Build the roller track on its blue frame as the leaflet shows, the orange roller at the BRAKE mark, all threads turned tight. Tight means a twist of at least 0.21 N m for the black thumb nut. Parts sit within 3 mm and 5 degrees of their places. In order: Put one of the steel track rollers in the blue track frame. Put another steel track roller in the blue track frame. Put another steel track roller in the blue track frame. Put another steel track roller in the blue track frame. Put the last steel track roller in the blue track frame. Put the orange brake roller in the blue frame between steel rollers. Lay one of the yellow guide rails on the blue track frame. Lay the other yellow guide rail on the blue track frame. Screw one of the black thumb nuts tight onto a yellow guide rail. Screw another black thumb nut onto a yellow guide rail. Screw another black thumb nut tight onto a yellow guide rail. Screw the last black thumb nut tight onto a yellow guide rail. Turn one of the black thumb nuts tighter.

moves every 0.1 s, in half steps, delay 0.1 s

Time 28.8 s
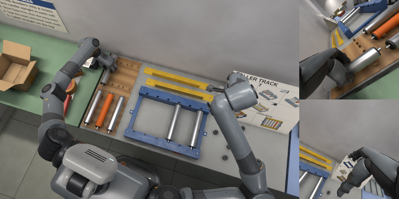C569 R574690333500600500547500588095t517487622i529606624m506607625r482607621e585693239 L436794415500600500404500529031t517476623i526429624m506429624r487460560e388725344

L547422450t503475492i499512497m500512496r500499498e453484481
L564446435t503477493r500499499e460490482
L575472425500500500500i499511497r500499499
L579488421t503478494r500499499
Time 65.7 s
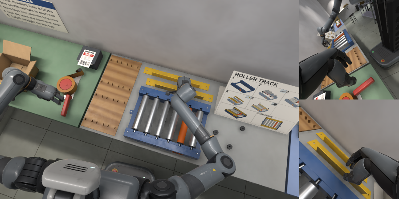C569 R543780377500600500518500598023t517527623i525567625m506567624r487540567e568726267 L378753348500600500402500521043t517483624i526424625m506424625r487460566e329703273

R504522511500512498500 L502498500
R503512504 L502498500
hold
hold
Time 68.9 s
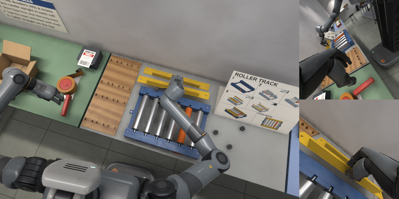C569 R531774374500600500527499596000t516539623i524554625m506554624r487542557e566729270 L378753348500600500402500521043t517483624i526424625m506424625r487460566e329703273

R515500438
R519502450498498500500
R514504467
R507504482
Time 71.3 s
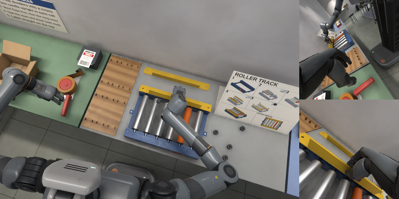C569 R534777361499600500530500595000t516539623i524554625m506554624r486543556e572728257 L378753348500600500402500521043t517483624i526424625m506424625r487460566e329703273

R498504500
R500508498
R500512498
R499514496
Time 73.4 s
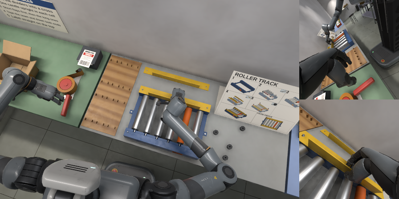C569 R534781360499600500529500596015t516531623i525563624m506562624r487542560e571729256 L378753348500600500402500521043t517483624i526424625m506424625r487460566e329703273

R500498500t501498500i500502500m500503500r500499505
R500488500t500498500i500502500m500503500r500499504
R501474504r500499503
R504452522e506478519
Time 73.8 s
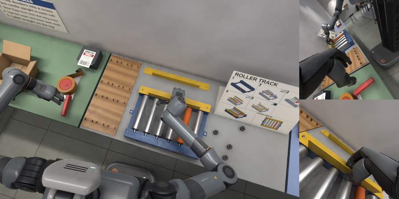C569 R534780360499600500529500596022t517528623i525566625m506566624r487541565e571729256 L378753348500600500402500521043t517483624i526424625m506424625r487460566e329703273

R508434543
R510438573
R512458593500500498500
R514482605
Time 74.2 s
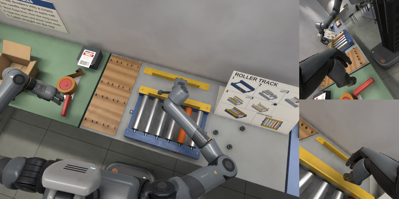C569 R536768371499600500529500596023t516527623i525567625m506567624r487540566e570725264 L378753347500600500402500521043t517483624i526424625m506424625r487460566e329703273

R515502607502502498500
R514522601
R515538587502502498500e447498565
R512550563
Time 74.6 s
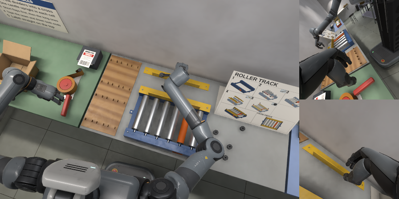C569 R539769393500600499530501595023t516527623i525567625m506567624r487540566e560725281 L378753348500600500402500521043t517483624i526424625m506424625r487460566e329703273

R507556537
R503558516
R503552504
R502538498
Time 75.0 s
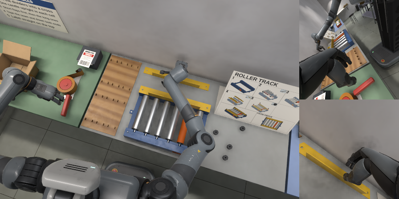C569 R540781401500600500530500595023t516527623i525567625m506567624r487540566e552726289 L378753348500600500402500521043t517483624i526424625m506424625r487460566e329703273

R500524498
hold
R500504500
hold
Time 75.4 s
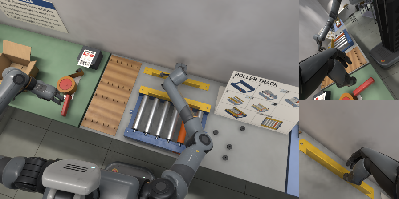C569 R540785401501600500531500595023t516527623i525567625m506567624r487540566e551729288 L378753348500600500402500521043t517483624i526424625m506424625r487460566e329703273

R498500500
hold
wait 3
R502500498
hold
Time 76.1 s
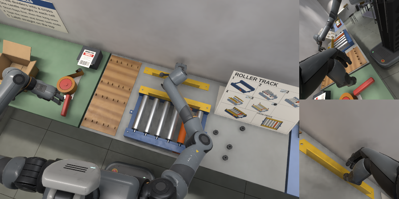C569 R540785401501600500531500595023t516527623i525567625m506567624r487540566e550729289 L378753348500600500402500521043t517483624i526424625m506424625r487460566e329703273

hold
hold
R502506498
R502514498
R501526496
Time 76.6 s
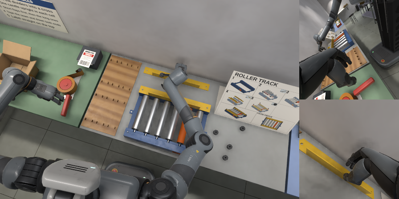C569 R540786400501600500531500595023t516527623i525567625m506567624r487540566e551729288 L378753348500600500402500521043t517483624i526424625m506424625r487460566e329703273

R499534496500500502500t500502500i500497500m500497500
R499536496t500504500i500495500m500495500
R500530498
R500522500t500503500i500495500m500495500
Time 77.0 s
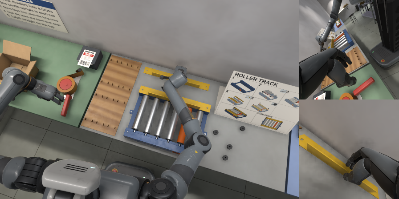C569 R540792400500600500531500595019t516528623i525565625m506565625r487540566e549731288 L378753348500600500402500521043t517483624i526424625m506424625r487460566e329703273

R500514500t500503500i500495500m500495500
Ri500495500m500495500
Rt500503501i499494500m500495500
Rt500503501i499494500m500495500
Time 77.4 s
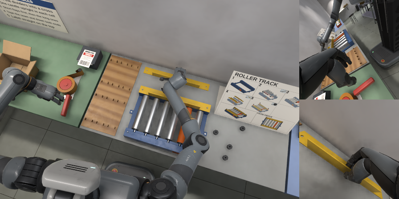C569 R540796400500600500531500595009t517532623i525559625m506558625r487540566e548733288 L378753348500600500402500521043t517483624i526424625m506424625r487460566e329703273

Rt500504500i499494500m500495500
Rt500506500i500498500m500495500
Rt500506500m500501500
Rt501508498i500495498m500497498
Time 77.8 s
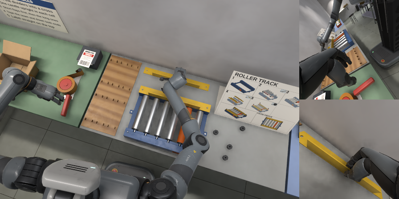C569 R540796400500600500531500595001t517535624i524553625m506553625r487540566e548733288 L378753348500600500402500521043t517483624i526424625m506424625r487460566e329703273

Rt503519492i499488495m500491494r500500498
Rt504529485i498481492m500484491r500500497
Rt504531484i498481491m500484491
R498500500t505531484i498481491r500500497
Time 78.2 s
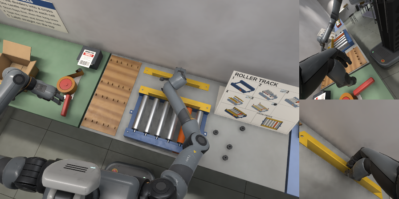C569 R540796400500600500531500595000t516538623i524552625m506552624r487540564e548733288 L378753348500600500402500521043t517483624i526424625m506424625r487460566e329703273

Rr500500497
hold
Rr500500497
R498492500
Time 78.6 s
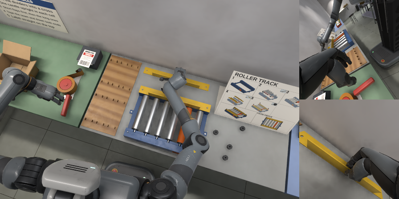C569 R540796400500600500531500595000t516538623i524552625m506552624r487540561e548733288 L378753348500600500402500521043t517483624i526424625m506424625r487460566e329703273

R500480500
R500456500r500501498
R500430500e525470501
R500410498
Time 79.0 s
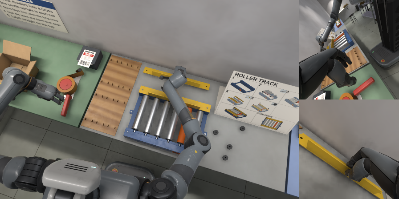C569 R540790400500600500531500595000t516538623i524552625m506552624r487541558e549732288 L378753348500600500402500521043t517483624i526424625m506424625r487460566e329703273

R500404490t505531485r500501499
R495410474
R492426457
R486450438
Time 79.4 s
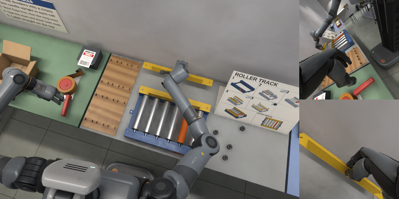C569 R539771396500600501530499595000t516538623i524552625m506552624r487542557e556725286 L378753348500600500402500521043t517483624i526424625m506424625r487460566e329703273

R480474420498498500500
R479490414498492500500e544498441
R481496422498482500500e542492441
R483500434498472500500e536490444
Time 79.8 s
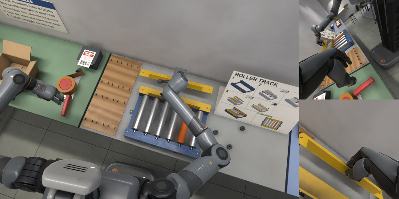C569 R535766380500600501527499596000t516538623i524552625m506552624r487542557e565724275 L378753348500600500402500521043t517483624i526424625m506424625r487460566e329703273

R487500445498462500500e531484451
R489500455500456502500e530478453
R488498460500452502500e527472460
R490500459500450500500
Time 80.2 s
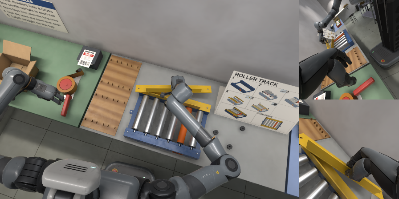C569 R532766369500600500498500600000t516538623i524552625m506552624r487542557e572721264 L378753348500600500402500521043t517483624i526424625m506424625r487460566e329703273

R490498461500448500500
R490498461498450502500
R493498463500450502500
R491498463500450500500
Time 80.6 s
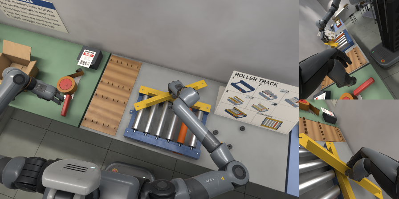C569 R530766361500600500461500592000t516538623i524552625m506552624r487542557e576715257 L378753348500600500402500521043t517483624i526424625m506424625r487460566e329703273

R492498461500450500500
R492496461500450502500
R490498461498450502500
R491498463498450500500
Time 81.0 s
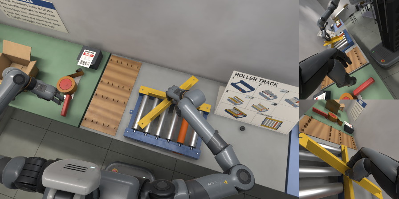C569 R528766352500600501430500571000t516538623i524552625m506552624r487542557e579710254 L378753348500600500402500521043t517483624i526424625m506424625r487460566e329703273

R491498463500450500500
R491498463500450500500
R490498461498450500500
R490498461498450500500
